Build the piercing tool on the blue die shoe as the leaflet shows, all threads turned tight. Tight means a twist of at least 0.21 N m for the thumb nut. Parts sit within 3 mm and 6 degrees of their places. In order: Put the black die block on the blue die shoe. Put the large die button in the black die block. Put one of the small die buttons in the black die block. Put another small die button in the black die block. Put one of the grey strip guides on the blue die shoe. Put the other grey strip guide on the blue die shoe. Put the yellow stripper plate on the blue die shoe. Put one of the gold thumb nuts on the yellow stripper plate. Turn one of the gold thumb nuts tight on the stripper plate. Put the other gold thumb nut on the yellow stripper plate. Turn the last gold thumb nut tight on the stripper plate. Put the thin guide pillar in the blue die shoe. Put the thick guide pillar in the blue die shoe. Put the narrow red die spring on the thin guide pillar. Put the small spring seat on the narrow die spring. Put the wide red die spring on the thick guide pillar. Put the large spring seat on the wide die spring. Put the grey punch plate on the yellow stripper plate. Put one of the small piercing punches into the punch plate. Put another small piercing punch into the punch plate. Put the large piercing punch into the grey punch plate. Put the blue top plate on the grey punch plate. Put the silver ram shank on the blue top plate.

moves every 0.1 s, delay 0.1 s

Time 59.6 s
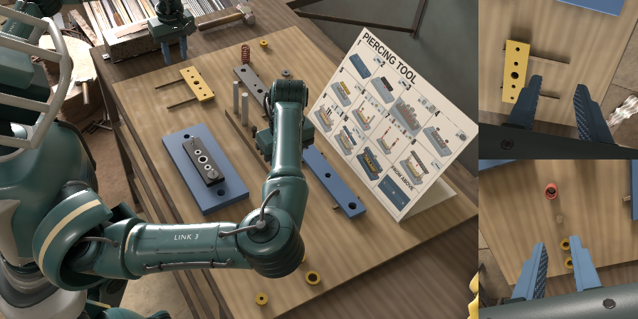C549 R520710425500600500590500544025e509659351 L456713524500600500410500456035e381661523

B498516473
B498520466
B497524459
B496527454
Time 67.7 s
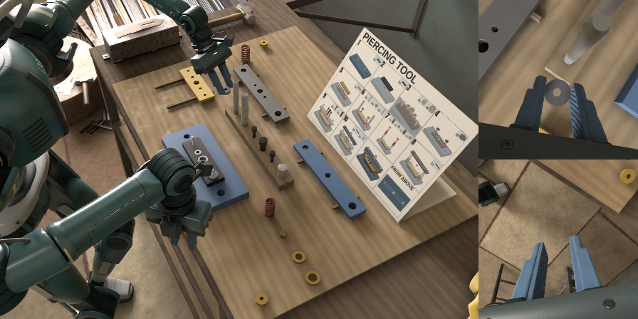C549 R471710382500600500595500468025e411659337 L484741522535587464427501432027e405678584

L473491449500526501500
L475491449499524500500
L478492450499521500500
L481493453500518501500e525492486
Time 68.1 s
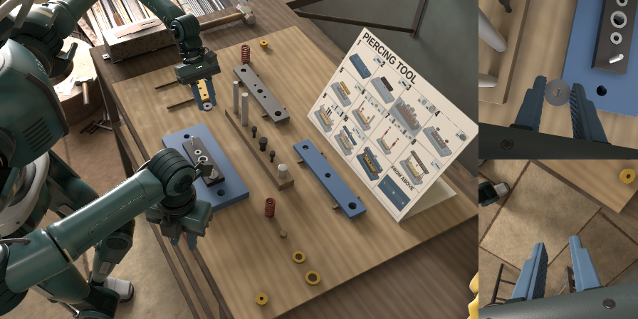C549 R471710382500600500595500468025e411659337 L472737500519587454408500462027e413677580

L484496459500514500500e524490484
L487500466499510500500e519494487
L491506475499507500500
L495510484500505500500
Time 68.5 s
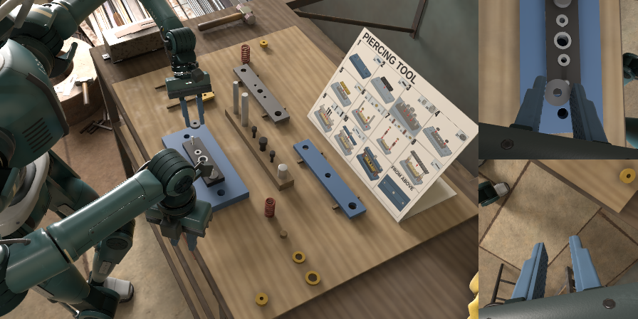C549 R471710382500600500595500468025e411659337 L466737485511587451402500478027e422674574

L497509493
L499505499
hold
L500501500
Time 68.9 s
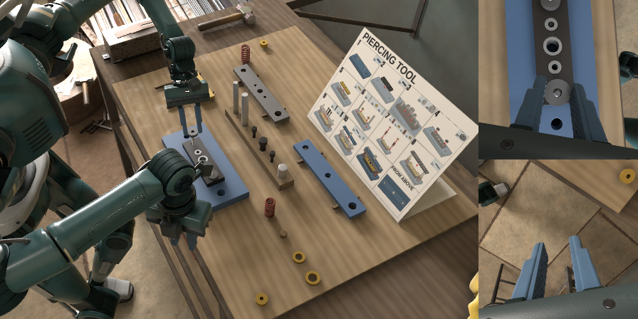C549 R471710382500600500595500468025e411659337 L465740483510587451402500480027e423675573

hold
hold
L499502501
L498505501
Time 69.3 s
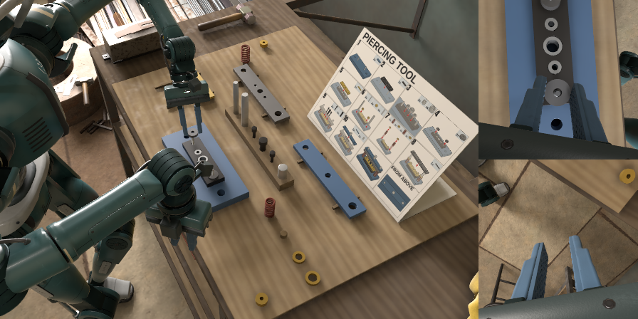C549 R471710382500600500595500468025e411659337 L465740483510587451402500480027e423675573

L498505500
L499504500
L500503500
L501503500
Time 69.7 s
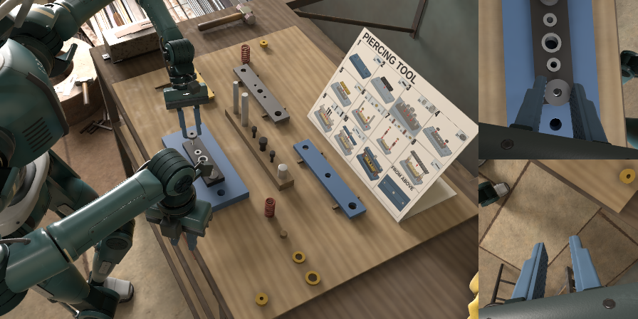C549 R471710382500600500595500468025e411659337 L465742483510587451402500480027e423676573

L500503500
L500503500
L500502500
hold
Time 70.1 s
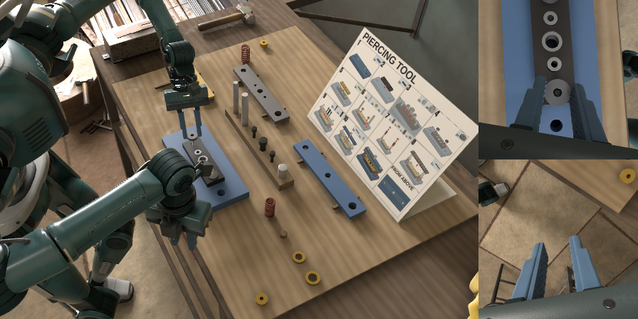C549 R471710382500600500595500468025e411659337 L465744483510587451402500480027e424676573

hold
L500502500
L500505500
L500508500
L500509500
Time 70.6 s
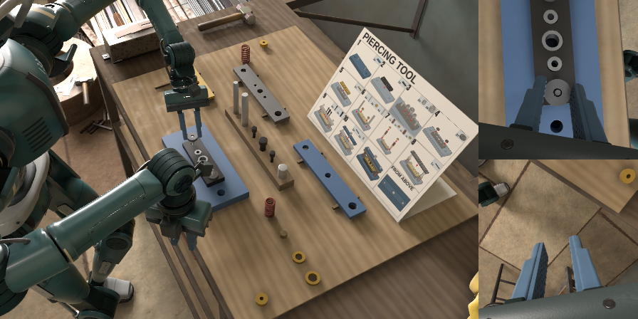C549 R471710382500600500595500468025e411659337 L465745483510587451402500480027e424677573

L500510500
L500510500
L500506500
L500503500500500500510
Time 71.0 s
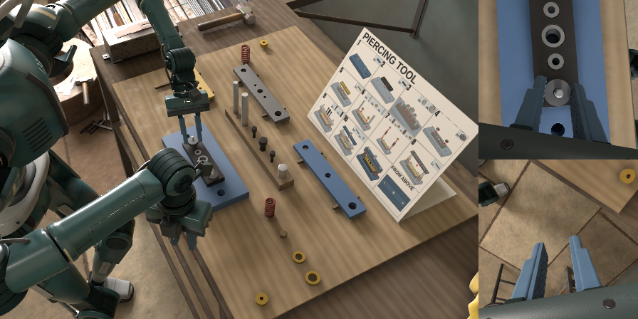C549 R471710382500600500595500468025e411659337 L465749483510587451402500480027e425679572

L500501500500500500508
hold
hold
L500499500
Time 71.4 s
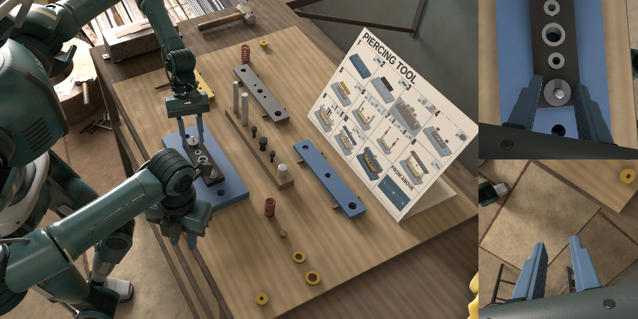C549 R471710382500600500595500468025e411659337 L465750483510587451402500480035e425679572

L500491500
L500482501500500500529
L499476508502499500500
L499475518503498501500
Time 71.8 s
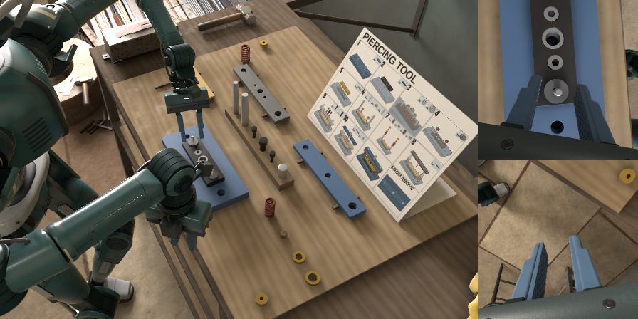C549 R471710382500600500595500468025e411659337 L465743484510587452402500479045e423677574

L499483537506497502500e478492514
L499494553510496503500e472497518
L498502561512494504500e472502516
L498505564514493504500e473502514
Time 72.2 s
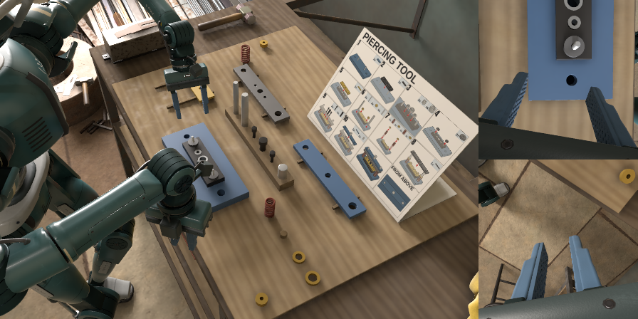C549 R471710382500600500595500468025e411659337 L465739505510593465404500473064e411675581

L498506564515492505500e477503511
L498507564515492506500e480503509
L497507563514493506500
L497507559513493505500
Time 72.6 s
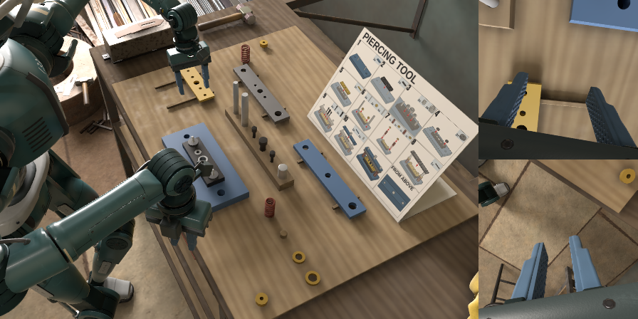C549 R471710382500600500595500468025e411659337 L464742533505599486407500462064e402677585

L498509551510494504500
L499511542508496504500
L499513530506498503500
L499515519504498502500
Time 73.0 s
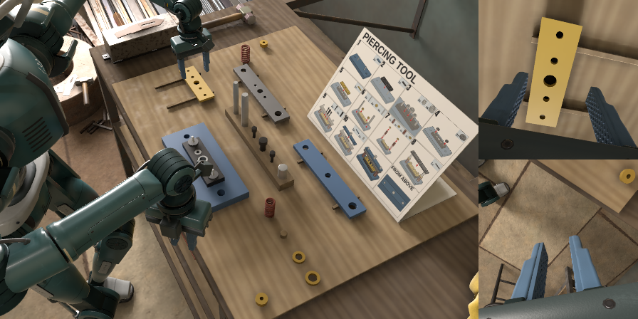C549 R471710382500600500595500468025e411659337 L464746551501600498410500457064e398679586

L500512509
L500507503
L500503500
hold
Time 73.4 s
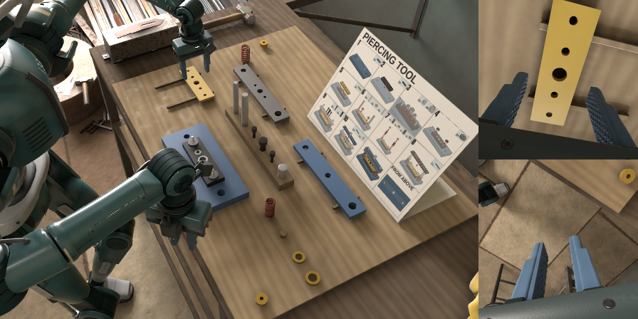C549 R471710382500600500595500468025e411659337 L464750554500600500411500455064e398680586

hold
hold
L500507499
L500515499
L500520499
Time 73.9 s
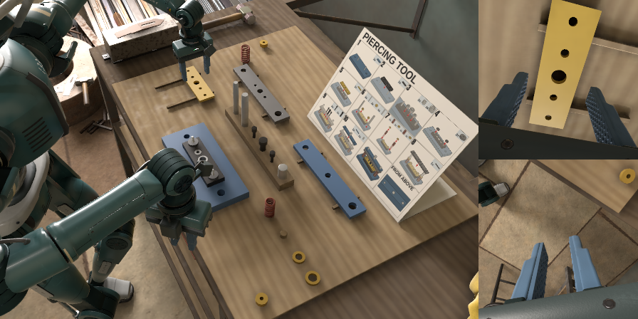C549 R471710382500600500595500468025e411659337 L463753553500600500410500455064e399680586

L500520500
L500515500
L500508500
L500503500
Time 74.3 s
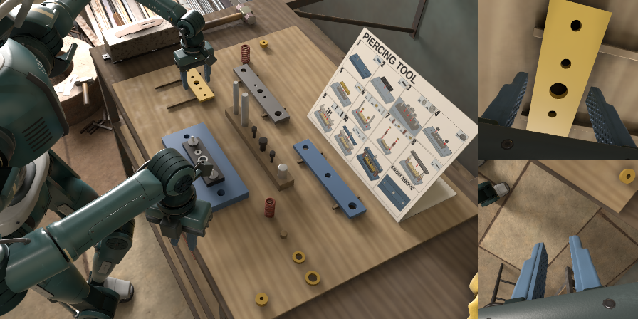C549 R471710382500600500595500468025e411659337 L463759553500600500411500455064e400681586

hold
hold
L500500500500500500460
L500500500500500500460
L500500500500500500460
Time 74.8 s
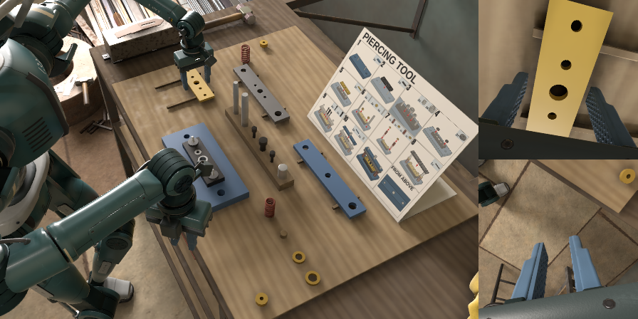C549 R471710382500600500595500468025e411659337 L463760553500600500411500455056e400681586

L500500500500500500460
L500500500500500500490
L500500500500500500490
R503503499500500500517 L500497500500500500490
R508507498 L500492499
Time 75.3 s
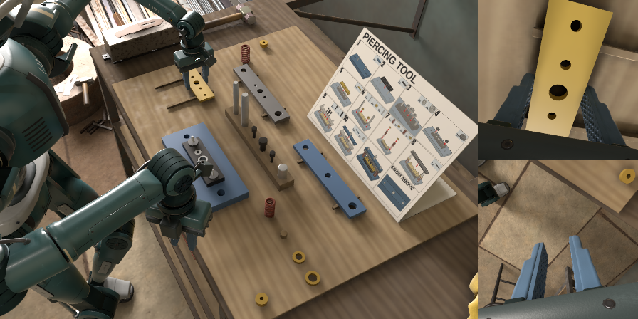C549 R471710382500600500595500468025e411659337 L463760553500600500411500455050e400681586

R514513497 L502486493
R519518496 L502482484e504492498
R526523495 L503480473e511490496
R531528494 L505482463e520491492
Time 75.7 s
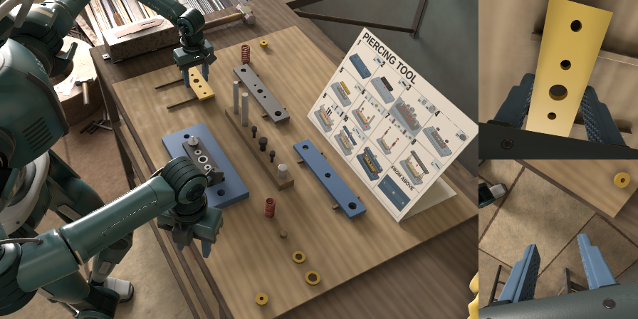C549 R478716381500600500595500468042e416662341 L464754548500600500411500455050e403679585

R535532493 L506486455e527489488
R537533493 L506487449e532489484
R536533493 L506487447e534488480
R534533493 L506488446e535489477
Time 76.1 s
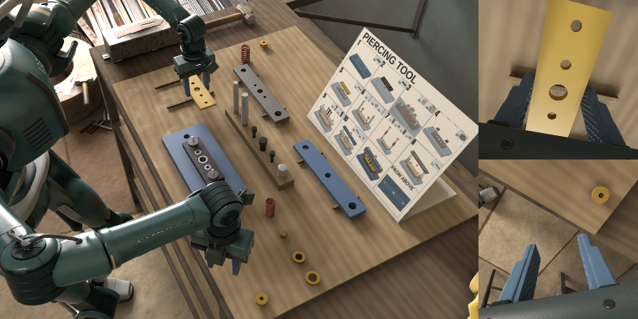C549 R495732377499600500595501468042e427668349 L466747525499600500411500455050e416674578

R530531494 L506488446e535489473
R524528495500499499500 L506488446e534488470
R517524497 L506488446e532490468
R511520498 L505488446e531489463
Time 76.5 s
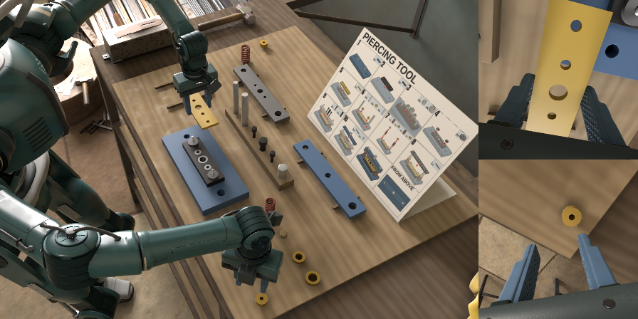C549 R505744375499600500595501469042e435676358 L468743505499600500411500455050e432669564

R506515499500500500500 L505489448
R502509499 L505490450
R500504500 L505493454499500499500
L504496461
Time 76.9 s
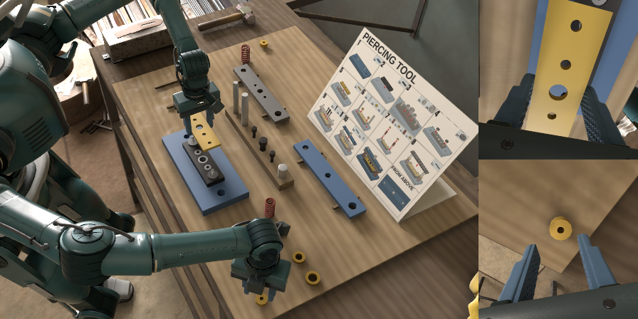C549 R508749375499600500595501469042e436679360 L470740482499600500411499455050e443666547

L503501470
L502507480
L501508489
L501505496
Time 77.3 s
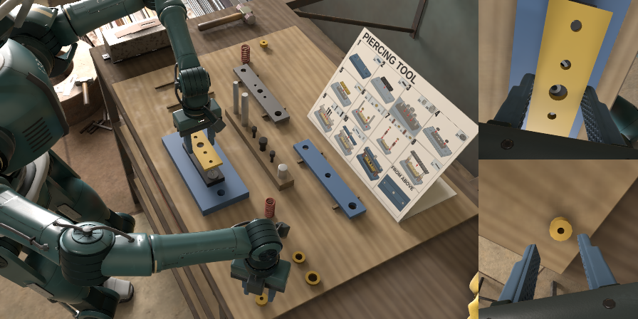C549 R508749375499600500595501469042e436679360 L472742470500600500411500455050e447668538

L500502500
hold
hold
hold
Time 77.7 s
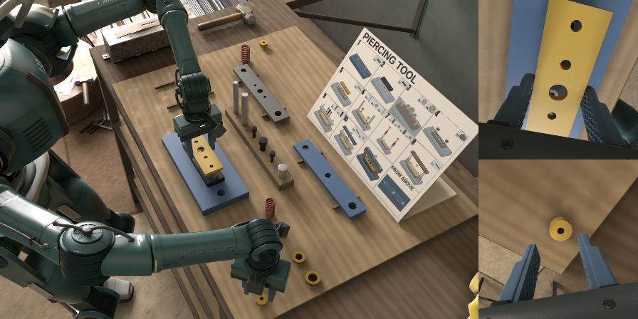C549 R508749375499600500595501469042e436679360 L472743470500600500411500455050e447669538

L501501501
L502503502
L501502502501500501500
L500501501
hold
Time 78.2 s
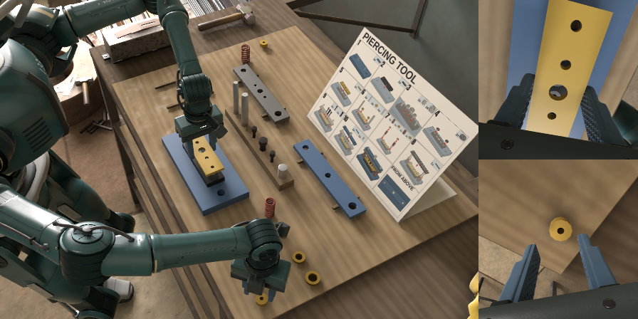C549 R508749375499600500595501469042e436679360 L472744470499600500411500455050e447669538

L500500500
L500501500
L500502500
L500501500
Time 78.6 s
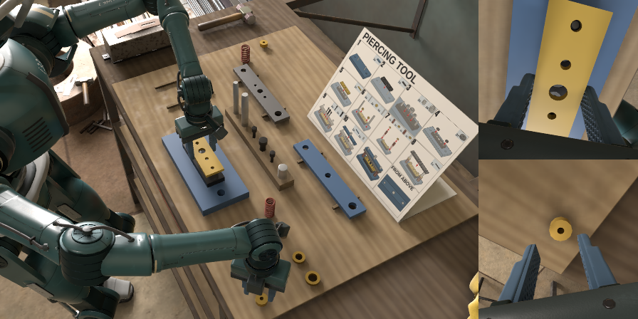C549 R508749375499600500595501469042e436679360 L472746471499600501411500455050e448670538

hold
hold
R501504501
R502510502 L500499500
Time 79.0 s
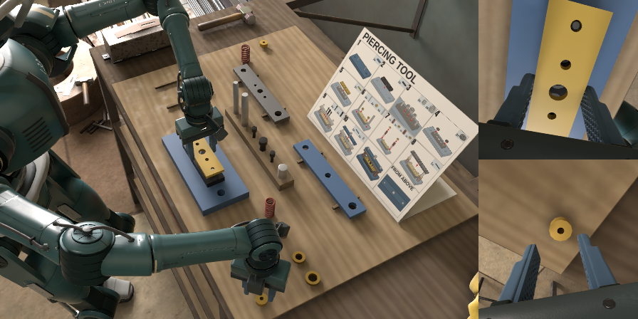C549 R508750375499600500595501469042e436680360 L472746471499600501411500455050e448670538

R503516502 L500501500
R503518502 L500503500
R502517502 L500506500
R501514500 L500508500e501501498
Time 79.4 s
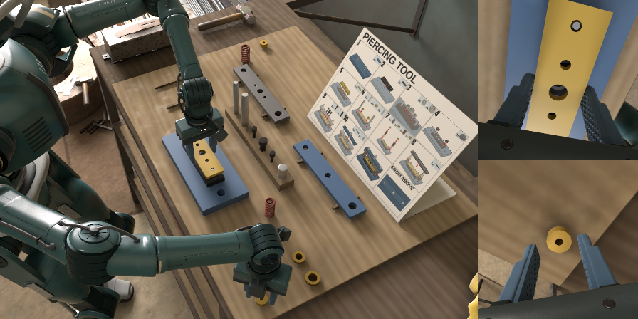C549 R509757376499600500595501469042e438684363 L472748471499600501411500455050e448671538

R500509500 L500506500
R499504500
R500501500 L499500500
hold
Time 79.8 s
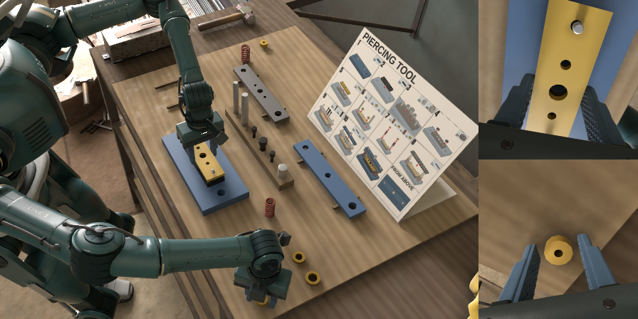C549 R509760375499600500595501469042e438685363 L472750470499600500411500455050e448671537

hold
R500500500500500500460 L499501500500501500510
R500500500500500500460 L499501500500501500507
R500500500500500500462 L500501500500500500500
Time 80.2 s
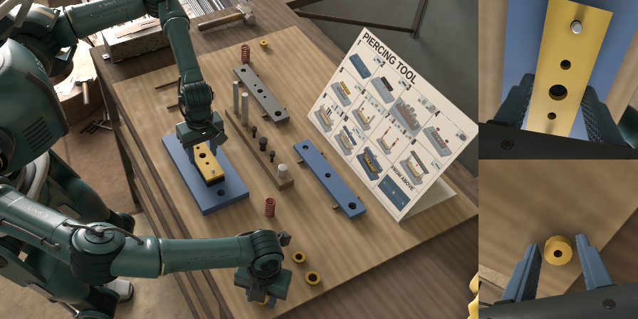C549 R509760375499600500595501469029e438686363 L472750470499600500410500456059e448671537

hold
hold
hold
hold
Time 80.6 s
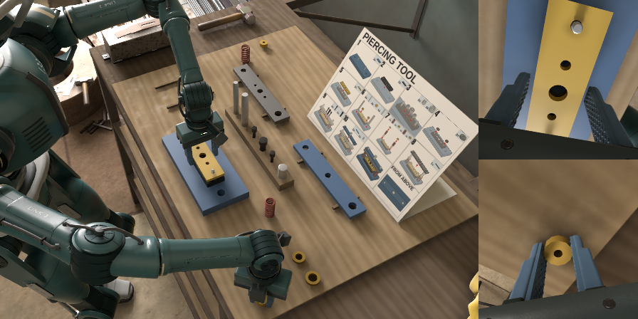C549 R509760375499600500595501469027e438686363 L472750470500600500410500456057e448671537

hold
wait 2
R499494501500499500500 L500495501
R498489503500497500500 L499488502
R496484510500494500500 L499481507499498500500
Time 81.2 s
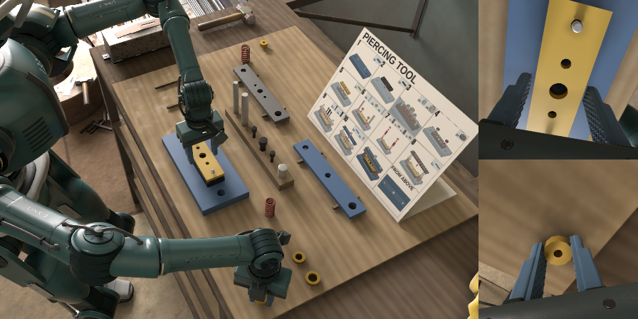C549 R509758376499600500596501471027e438684362 L472747471499600500410500456057e448670538

R492482520500490500500 L501478515499495499485
R488482532500483500500 L502481530498492498500
R485484541500477500500 L501486543497490498500
R483485547500471500500 L502492553496487498500
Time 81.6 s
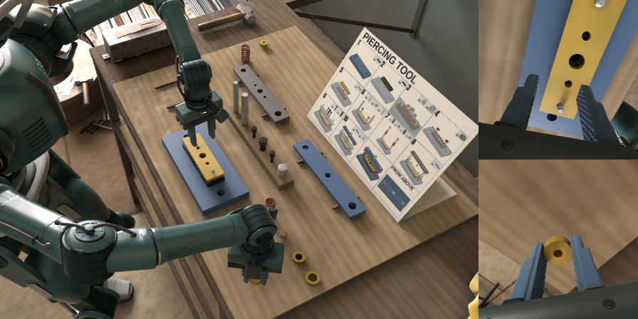C549 R504750389500600500600500495027e437678361 L473739483502600497416500446042e441667551

R481486551500466501500 L504497557496484497500e466502546
R481488550500464501500 L506500558496483496500e463504543
R482488548501463501500 L507500559496482496500e462507538
R482488548501463501500e506490517 L508500559496480496500
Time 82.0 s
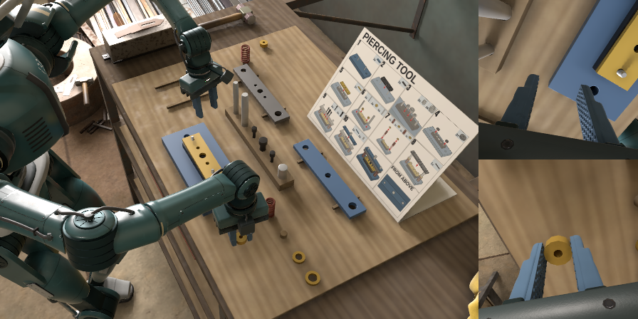C549 R495744414499600500584501554027e439675365 L476739512510599491436500423042e425669571

R482488548500464500500 L510500558497479495500
R481488549500464500500 L512500558497478494500
R481488550500464500500 L515500558497478493500
R482488549500467500500 L517499558498478493500
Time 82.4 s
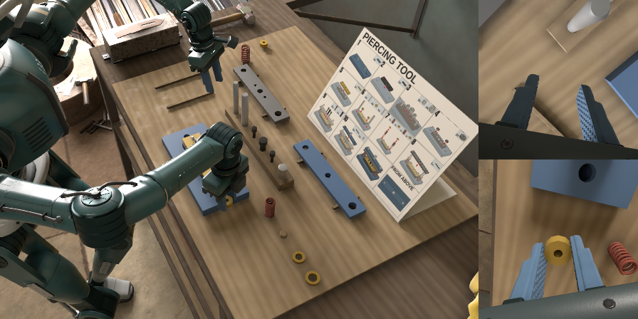C549 R488739433500600500549500587027e442671375 L481738534521597491461500408042e409675582

R482490547500471500500 L519499557498477493500
R484494541500477500500 L522499556499478493500
R487498535500483500500 L524499556500478492500
R491504525501488501500 L526499555500479492500e499498500
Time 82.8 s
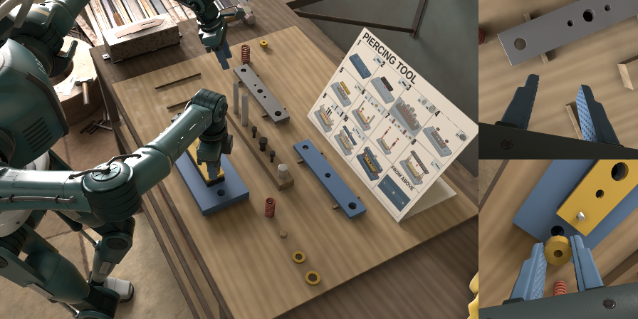C549 R481736451500600499514501599027e444671387 L491738559534594498494500400042e403678585

R494509516501492500500 L527499554501480493500
R498509507500496500500 L529498552502481493500
R499506502 L530500552502482494500
L530503550502483494500
